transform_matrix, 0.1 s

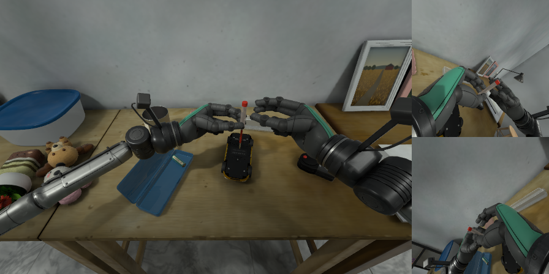R 543 -74 206, 32 95 -2, 95 -32 -4, 26, tips 15 26 125, 24 68 126, 6 67 126, -10 40 66, -21 39 60. L 555 -36 170, -22 -97 1, -97 22 -5, 7, tips 15 -36 124, 23 -58 125, 7 -57 126, -10 -43 56, -22 -42 51. Base. Head 5 25. Camera 222 7 419, 74 7 -66, 8 -100 -2
right matrix: 0.042 0.947 0.318 0.543 0.009 -0.319 0.948 -0.074 0.999 -0.037 -0.022 0.206; gripper: 0.026; thumb: 0.015 0.026 0.125; index: 0.024 0.068 0.126; middle: 0.006 0.067 0.126; ring: -0.010 0.040 0.066; little: -0.021 0.039 0.060
left matrix: -0.051 -0.973 -0.225 0.555 0.020 0.224 -0.974 -0.036 0.998 -0.054 0.008 0.170; gripper: 0.007; thumb: 0.015 -0.036 0.124; index: 0.023 -0.058 0.125; middle: 0.007 -0.057 0.126; ring: -0.010 -0.043 0.056; little: -0.022 -0.042 0.051
base: 0.000 0.000 0.000
head: 0.081 0.429

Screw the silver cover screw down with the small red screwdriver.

right matrix: 0.035 0.947 0.318 0.545 0.009 -0.319 0.948 -0.062 0.999 -0.030 -0.020 0.207; thumb: 0.015 0.026 0.124; index: 0.024 0.067 0.125; middle: 0.006 0.067 0.125; little: -0.021 0.039 0.059
left matrix: -0.050 -0.973 -0.225 0.555 0.020 0.224 -0.974 -0.036 0.999 -0.054 0.009 0.170; gripper: 0.000; thumb: 0.016 -0.052 0.119; index: 0.022 -0.050 0.122; middle: 0.006 -0.049 0.122; ring: -0.011 -0.042 0.056
head: 0.078 0.429
